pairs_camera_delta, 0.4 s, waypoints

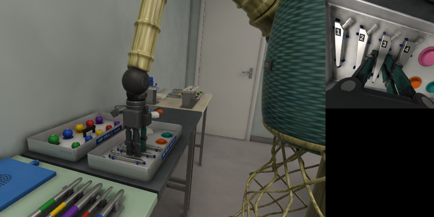R -90 138 641, -3 97 26, 36 -23 90, 25. Base. Camera 320, 4 -97 -25

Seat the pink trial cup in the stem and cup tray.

position x=+1 y=-14 z=-3 | base forward=+0 left=+0 turn_left=+0.0
